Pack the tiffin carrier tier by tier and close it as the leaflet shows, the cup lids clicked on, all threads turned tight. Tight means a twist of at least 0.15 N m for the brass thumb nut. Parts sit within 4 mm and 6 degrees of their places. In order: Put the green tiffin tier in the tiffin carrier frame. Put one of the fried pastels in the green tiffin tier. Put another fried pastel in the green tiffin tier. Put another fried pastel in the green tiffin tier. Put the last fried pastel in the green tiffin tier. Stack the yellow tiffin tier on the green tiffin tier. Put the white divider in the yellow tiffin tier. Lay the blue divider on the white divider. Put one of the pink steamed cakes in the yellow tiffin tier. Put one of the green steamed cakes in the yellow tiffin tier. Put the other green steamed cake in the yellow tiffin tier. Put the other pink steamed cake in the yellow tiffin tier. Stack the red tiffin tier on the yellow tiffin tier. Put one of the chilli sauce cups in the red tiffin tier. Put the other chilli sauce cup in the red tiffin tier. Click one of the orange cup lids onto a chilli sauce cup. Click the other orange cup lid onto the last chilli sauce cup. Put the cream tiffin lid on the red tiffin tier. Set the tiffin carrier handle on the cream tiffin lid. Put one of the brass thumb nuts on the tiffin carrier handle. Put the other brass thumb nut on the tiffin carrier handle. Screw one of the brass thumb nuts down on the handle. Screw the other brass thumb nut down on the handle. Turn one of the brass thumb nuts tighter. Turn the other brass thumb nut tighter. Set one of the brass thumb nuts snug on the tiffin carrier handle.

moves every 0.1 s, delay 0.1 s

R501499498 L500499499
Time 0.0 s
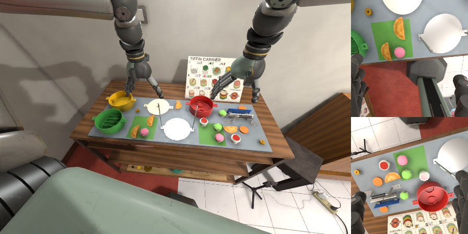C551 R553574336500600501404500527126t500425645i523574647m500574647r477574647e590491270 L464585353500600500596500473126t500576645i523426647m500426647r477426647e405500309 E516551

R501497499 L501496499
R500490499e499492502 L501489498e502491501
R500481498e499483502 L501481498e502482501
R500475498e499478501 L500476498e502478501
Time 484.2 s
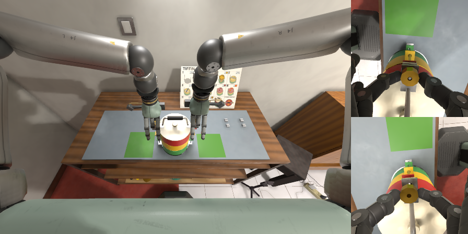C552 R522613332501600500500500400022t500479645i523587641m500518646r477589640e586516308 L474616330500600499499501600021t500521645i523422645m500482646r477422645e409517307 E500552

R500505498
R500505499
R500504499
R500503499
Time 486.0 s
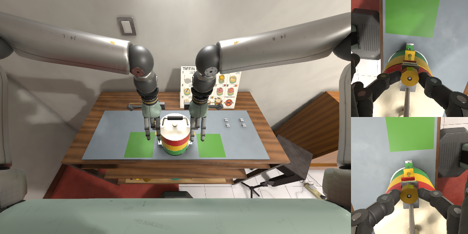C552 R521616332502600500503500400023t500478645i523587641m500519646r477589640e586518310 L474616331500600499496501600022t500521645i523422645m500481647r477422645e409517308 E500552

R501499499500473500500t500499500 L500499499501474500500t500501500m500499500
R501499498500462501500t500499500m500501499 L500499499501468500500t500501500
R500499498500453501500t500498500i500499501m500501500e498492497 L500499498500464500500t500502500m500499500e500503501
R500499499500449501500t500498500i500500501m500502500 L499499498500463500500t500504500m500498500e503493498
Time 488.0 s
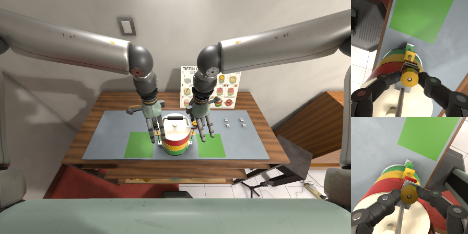C552 R522616332501600500538500408021t500479644i523596635m500518646r477595636e586516309 L474616330499600499482501598020t500520645i523405635m500482646r477403633e410515307 E500552

R500499499500555500500i500493505 L500499499500555499500i500507504r500506505
R500499499500556499500i500494504r500496502e501505502 L501499499500556500500i500507504r500507505
R500499499500555499500e497497500 L501498498500555500500i500507504
R500499499500551499500i500497502r500501500e498497500 L500498498500551499500
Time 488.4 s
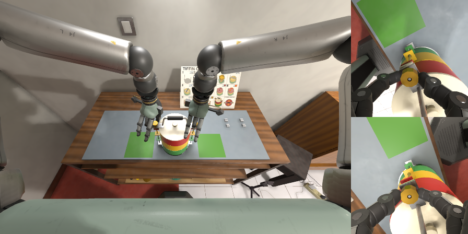C552 R522616332501600500458500409021t500480644i523589640m500518646r477587641e587519310 L474616331499600499560501580020t500520645i523412640m500482646r477409639e412511305 E500552

R500499499501532500500i500497502 L500499499500532499500i500507504r500502501
R500498499501512500500 L500499499500512500500i500506503r500502501
Ri500499500r500501499 Lr500503501
Rr500498501 Li500503501r500503502
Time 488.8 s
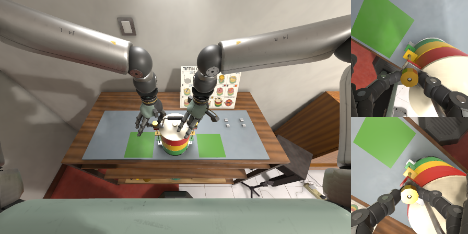C552 R522616332501600501426501433021t500480644i523586642m500518646r477588640e587519310 L474616331500600499586500551020t500520645i523420644m500482646r477413641e413509305 E500552

R500499499500499500500t500508497m500486495 L500498498500499500500t500491497m500513495
R500499499500497500500t500503499i500501500m500495498r500500501 L500498498500497500500t500497499i500499500m500505499r500499500
R500499499500493500500t500499500i500500501m500501500r500501499 L500499499500493500500t500501500m500499500
R500499499500483500500 L500499499500483500500r500499499
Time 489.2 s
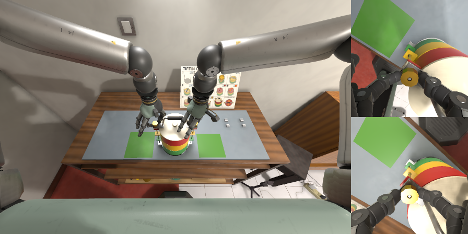C552 R522616332501600500428501430022t500479644i523587641m500519646r477588641e587519309 L474616330500600499585500553022t500521645i523421645m500481647r477414642e413509304 E500552

R500499499500473500500t500499500r500501499 L500499498500473500500t500501500
R500499499500461500500t500499500m500501500r500505497e497493498 L500499498501461500500t500501500m500500499e499506502
R501499499500451501500t500497500m500502500r500504497 L500499499501451500500t500503500m500498500
R501499498500447501500t500497500r500504497 L499499499500447500500m500497500
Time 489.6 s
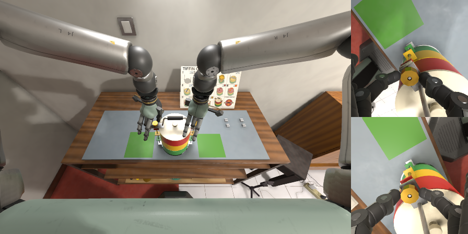C552 R522616332501600500469501405026t500478645i523586642m500521647r477586642e586517309 L474616330500600500551500586025t500523645i523420644m500480646r477414641e412510305 E500552

R500499498500447500500t500498500i500502498m500502500r500503498e495490498 L500499499500447500500m500498500e497509504
R500500499500447500500i500506496r500509494 L500500499500447501500i500489494r500492495
R500499499500446500500i500513491r500510493 L500499499500446501500i500486492m500499500r500488492
R500499499500447501500i500513490r500510492e495491497 L500500499500447500500i500486492e497509503
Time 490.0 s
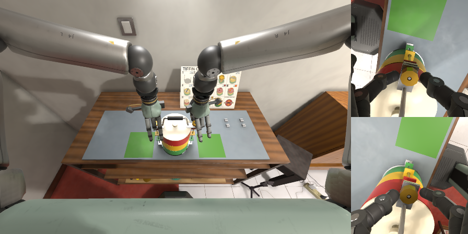C552 R522616332501600500546500411030t500476645i523589640m500523647r477593637e585513308 L474616330500600499473500596029t500525645i523415642m500478646r477409639e410514307 E500552

R500499499500450501500i500510492r500505496 L500499499501450500500i500488492r500494495
R500499499500469500500i500506494r500504496 L500499498501469500500i500491493r500496496
Ri500504496r500504496 Li500494495
Lr500493494
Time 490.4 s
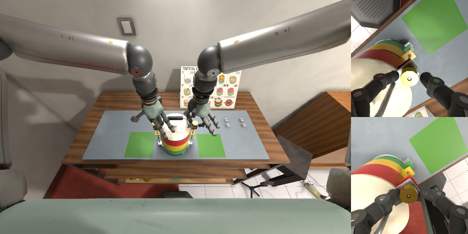C552 R522616332501600500587499451030t500476645i523600631m500523647r477599633e583509306 L474616330500600500425500566030t500525645i523401633m500477646r477403634e408517308 E500552

Rr500502498 L500499499500500500500i500497497
hold
Rt500501500i500501500m500498500r500504496 Lt500498500m500501500r500498498
Rt500504500m500495500 L500499498500501500500t500494500m500505500
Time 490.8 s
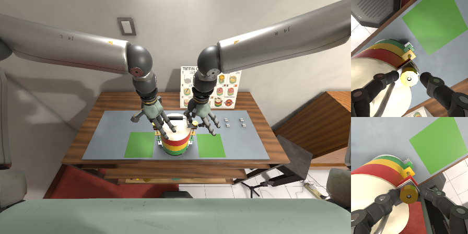C552 R522616332501600500587499451030t500476645i523602629m500523647r477597634e583509306 L474616330500600500425500566030t500525645i523400632m500477646r477397629e408518307 E500552

R500499499500502500500m500495500 L501500498500502500500
R500499499500504500500t500504500m500495500 L501500499500505500500t500494500m500505500
R501499499500507500500t500499500m500494500 L500499499500507500500t500499500m500505500
R501500498501513500500t500503499i500499501m500493498 L500499499500513500500t500495498m500506498r500501501
